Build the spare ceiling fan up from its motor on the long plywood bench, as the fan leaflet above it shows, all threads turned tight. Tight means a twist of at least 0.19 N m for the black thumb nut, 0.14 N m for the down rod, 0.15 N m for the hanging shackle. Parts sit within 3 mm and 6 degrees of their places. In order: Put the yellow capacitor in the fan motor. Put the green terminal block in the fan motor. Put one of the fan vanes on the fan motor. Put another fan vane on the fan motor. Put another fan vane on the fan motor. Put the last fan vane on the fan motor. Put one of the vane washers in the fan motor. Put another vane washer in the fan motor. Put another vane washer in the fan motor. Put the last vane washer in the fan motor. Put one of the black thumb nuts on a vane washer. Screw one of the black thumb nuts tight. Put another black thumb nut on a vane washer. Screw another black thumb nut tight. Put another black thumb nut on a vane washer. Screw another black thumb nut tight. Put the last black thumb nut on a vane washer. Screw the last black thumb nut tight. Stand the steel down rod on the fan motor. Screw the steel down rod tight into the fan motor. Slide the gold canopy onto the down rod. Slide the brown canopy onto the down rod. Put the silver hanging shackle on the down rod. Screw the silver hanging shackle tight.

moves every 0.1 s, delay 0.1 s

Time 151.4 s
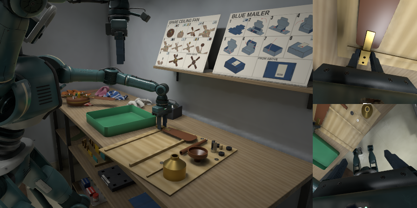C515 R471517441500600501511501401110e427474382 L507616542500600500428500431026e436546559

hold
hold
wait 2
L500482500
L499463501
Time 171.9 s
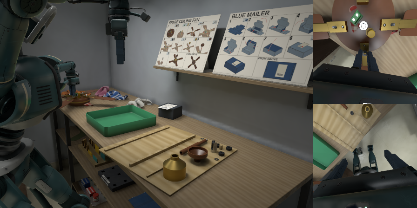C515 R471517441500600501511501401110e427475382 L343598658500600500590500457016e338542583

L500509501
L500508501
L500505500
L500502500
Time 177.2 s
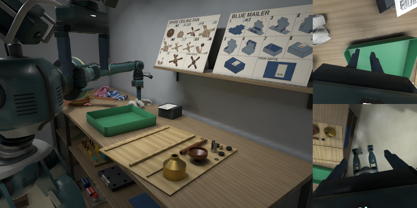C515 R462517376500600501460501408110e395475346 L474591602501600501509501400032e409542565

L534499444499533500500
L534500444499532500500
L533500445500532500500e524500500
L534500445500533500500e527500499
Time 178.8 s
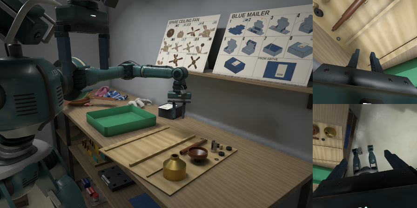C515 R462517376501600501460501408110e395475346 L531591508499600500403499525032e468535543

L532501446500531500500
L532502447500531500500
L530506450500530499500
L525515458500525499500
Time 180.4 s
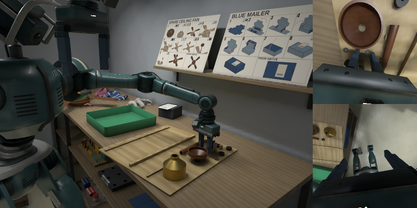C515 R462517376500600501460501408110e395475346 L552615473500600500445500583032e488545508

L498511507
L499509503
hold
hold
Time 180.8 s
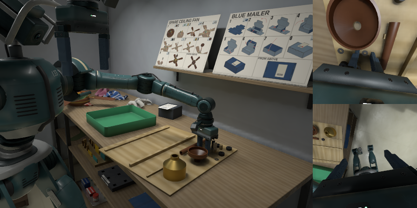C515 R462517376501600501460501408110e395475346 L552618475500600500445500583032e487547510

L500501500500500500468
hold
hold
hold
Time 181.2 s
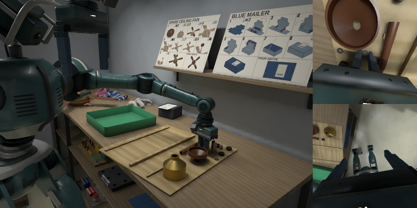C515 R462517376501600501460501408110e395475346 L552618475500600500445500583016e487547510

L500502499
hold
L500502499500500500500
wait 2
L500484500
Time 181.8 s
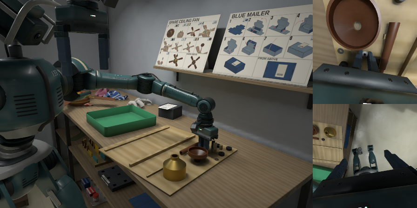C515 R462517376501600501460501408110e395475346 L552619475500600500444500583016e487547509

L500466500
L500451501
L499448501e499476506
L500453500e499476502
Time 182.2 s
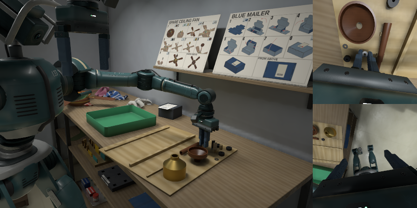C515 R462517376500600501460501408110e395475346 L552607475500600500445500583016e487542512

L500464500
L500481500
L500493500
hold
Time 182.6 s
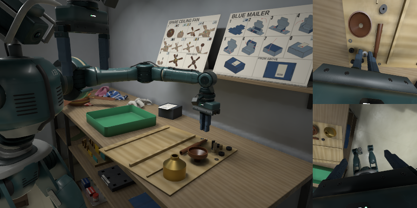C515 R462517376501600501460501408110e395475346 L552591475500600500444500583016e487534513

hold
B499500501
B494502505
B483506513
B470510523
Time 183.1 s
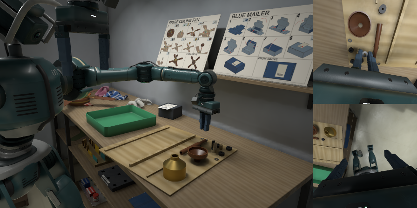C515 R462517376500600501461501408110e394475346 L551591476500600500444500583016e486534513

B458513532
B449516539
B443518545
B439519548
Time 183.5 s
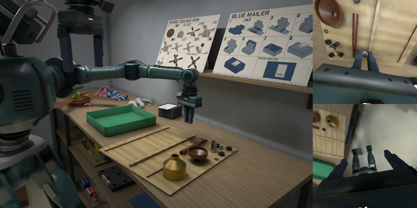C515 R452517398500600501470501404110e388475364 L531591507500600500436500577016e458534541

B438519548
B439518547
B444517544
B451515539
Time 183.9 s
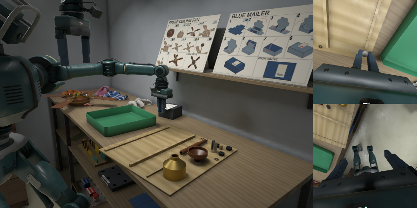C515 R438517424500600501483501402110e380475379 L502591541500600500427500568016e431534562

B460512531
B471509523
B483506514
hold
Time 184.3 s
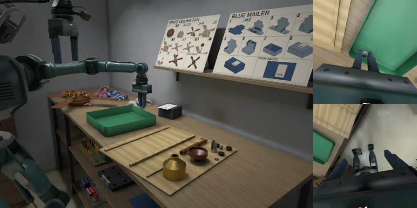C515 R425516441500600501492501400110e371475391 L477591564500600499420501561016e404534579

hold
hold
hold
hold
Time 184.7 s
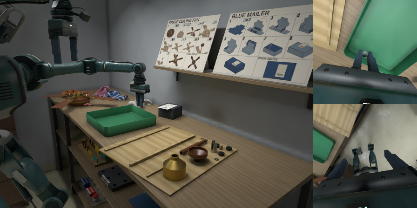C515 R425517443500600501493501400110e371475392 L476591566500600500420500560016e402534580

hold
hold
L488500512500503500500
L474499525500505500500
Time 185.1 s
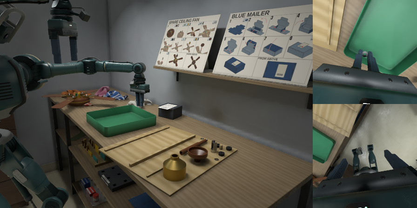C515 R424517443500600501493501400110e371475392 L476591566500600500420500560016e402534580

L463498536500507500500
L457498540500509500500
L455499543500510500500
L454499544500510501500
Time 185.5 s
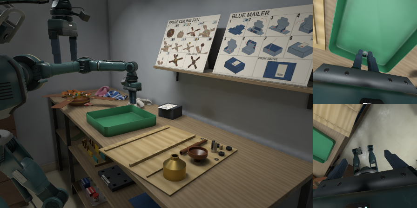C515 R424517443500600501493501400110e371475392 L461590580500600500426500568016e388535594

L454499544500509501500
L454499543500509500500
L454499543501509500500
L454499543501510501500
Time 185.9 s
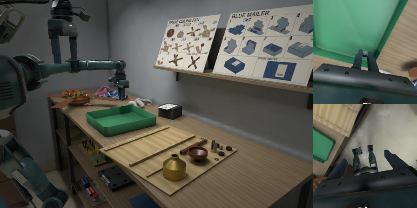C515 R424517443500600501493501400110e371475392 L439590600501600500438501578016e362537607

L455499543500510501500
L455499543500509501500
L454499543500509500500
Re500500500 L454499543500510500500e462507501
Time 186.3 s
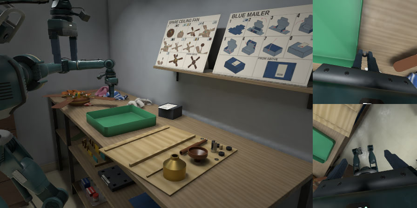C515 R424517443500600501493501400110e371475392 L420589618500600500450500586016e343538610

L454499543500510500500
L455499542501509501500
L454499543501509501500
L455499543500510500500
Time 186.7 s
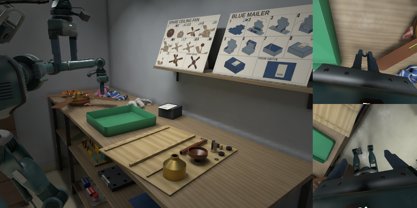C515 R424517443500600501493501400110e371475392 L400589636500600500462500593016e330540609

L454499543500510500500
L455499542501509500500
L456500541501509501500e491503498
L457501540501509501500
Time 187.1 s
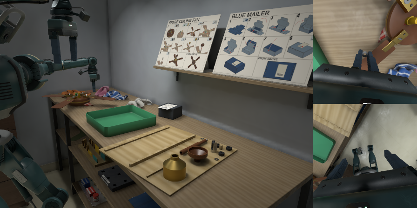C515 R424517443500600501493501400110e371475392 L383588652500600499474501597016e324540608

L461502536500509500500
L467503532500507500500
L475507525501506500500
L482510518501504501500
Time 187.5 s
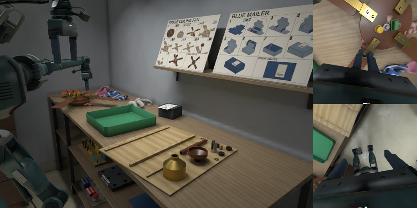C515 R424517443500600501493501400110e371475392 L365589669500600499487501599016e323540608

L490510509501502501500
L498508503
L501505500
hold
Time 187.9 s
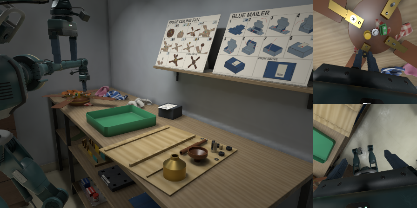C515 R424517443500600501493501400110e371475392 L361593673500600500490500599016e324541608

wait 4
L501500500
hold
hold
hold
L503497500499500510500
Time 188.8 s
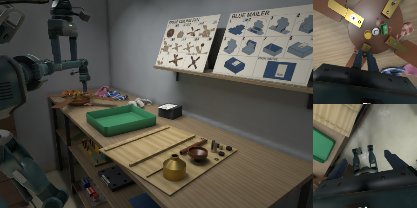C515 R424517443500600501493501400110e371475392 L362593673500600500490500599016e324541608

L506496499498500518500
L506500499498500515500
L502505500499500507500
hold
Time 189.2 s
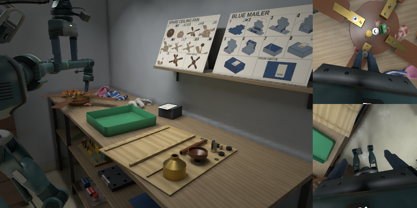C515 R425517443500600501493501400110e371475392 L363593672481598498490500599016e334538609

hold
hold
L500507501
L500513501
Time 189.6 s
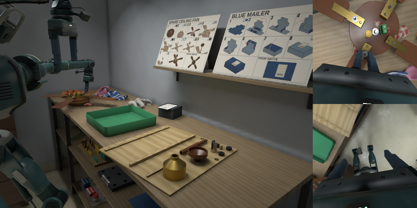C515 R424517443500600501493501400110e371475392 L363594673481598498490500599016e335538609

L500514501
L500511500
L500509500
L500508500
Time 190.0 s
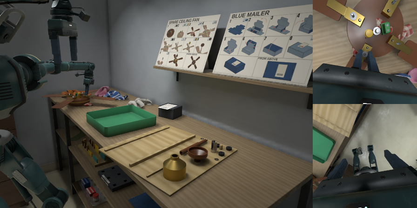C515 R424517443500600501493501400110e371475392 L363600673481598498490500599016e336539609

L500506500
hold
hold
hold
L500502500500500500510
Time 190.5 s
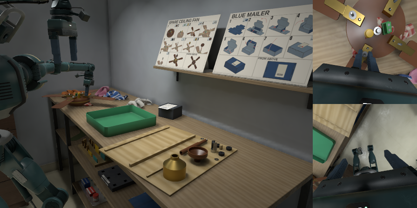C515 R424517443500600501493501400110e371475392 L363601673481598498490500599016e336539609

hold
hold
hold
hold
hold
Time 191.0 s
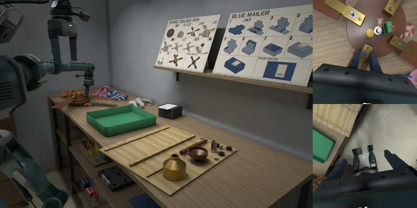C515 R424517443500600501493501400110e371475392 L363601673481598498490500599026e336539609

L499486501
L501473499
L509474493500497500500
L519483486500494500500
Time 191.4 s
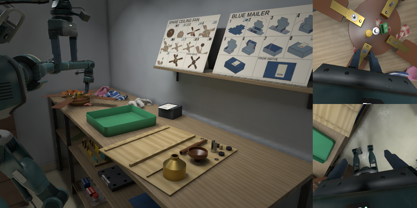C515 R424517443500600501493501400110e371475392 L364594672482598498489500599026e335538609

L534492476500489499500
L546497467501485497500
L552499463501483497500
L553499462501483497500
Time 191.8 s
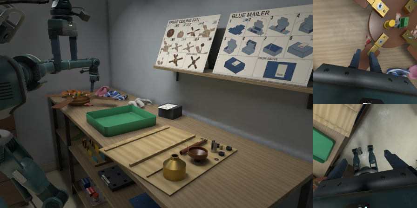C515 R424517443500600501493501400110e371475392 L380591661485599496472499596026e335538609

L554500461500483497500
L553500462501482496500
L553500462501482496500
L553500462501483497500
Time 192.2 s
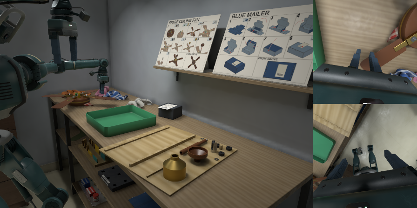C515 R424517443500600501493501400110e371475392 L402591645490599495448499586026e342538610

L554500463502483497500
L554500462502482497500
L553500463502482497500
Re500500500 L553500463502483497500e538495491
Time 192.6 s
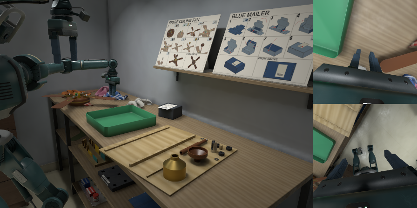C515 R424517443500600501493501400110e371475392 L428591627496600496426499567026e358537608

L552500463502483498500
L550498465502483498500
L541501470502486498500
L531500478502490498500
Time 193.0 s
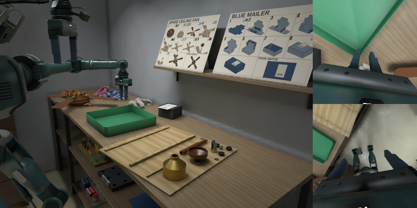C515 R424517443500600501493501400110e371475392 L448591613499600499413500548026e375536602

L517500488501494499500
hold
hold
hold
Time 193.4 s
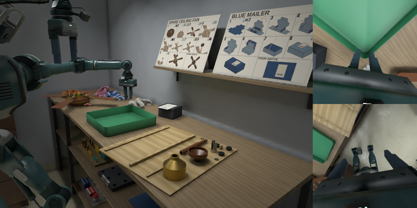C515 R424517443500600501493501400110e371475392 L453591610500600500410500543026e379536600

hold
B501500499
B506498491
B515494475
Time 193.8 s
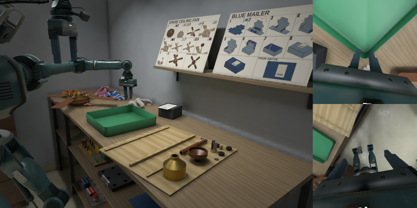C515 R424516442500600501492501400110e371475391 L454591609500600500410500544026e380536599

B526490458
B534486444
B539484436
B540483433
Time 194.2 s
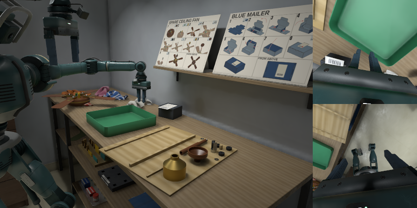C515 R430517424500600501480501402110e370475383 L481591585500600500417500556026e401536589

B539484436
B534486444
B526489457
B516493473
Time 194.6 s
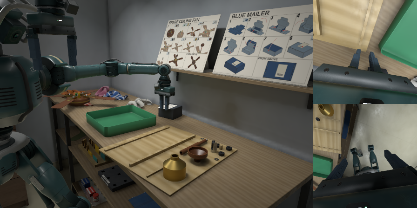C515 R435517397500600501463501407110e368475367 L513591547500600500428500570026e437536564

B507498488
B507500488
L500500501 B517501474
B529500455
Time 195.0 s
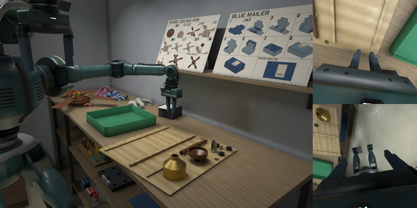C515 R434516390501600500457501410110e366475362 L523591534500600500433500574026e451536552

B538499441
B543498434
B545498432
B542498436
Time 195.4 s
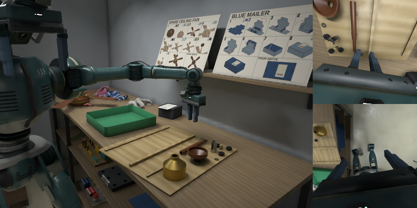C515 R436517367501600501441501420110e363475353 L550591492500600500448500585026e482536524

B536498444
B527499458
B516500475
hold
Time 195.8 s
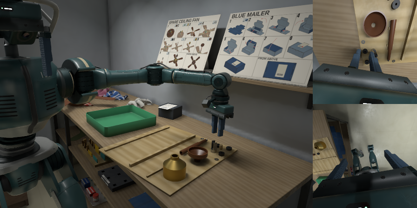C515 R434517350501600501431501428110e360475346 L563591460500600501459499591026e500536500

hold
hold
hold
hold
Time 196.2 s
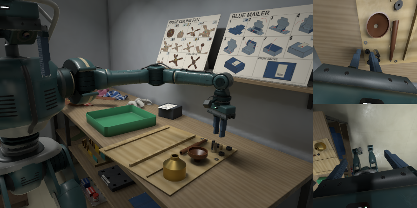C515 R434516351501600500431501428110e360475347 L563591461500600500459500591026e500536501

hold
hold
L501513497500501500506
L502527494
L502539493500501500500
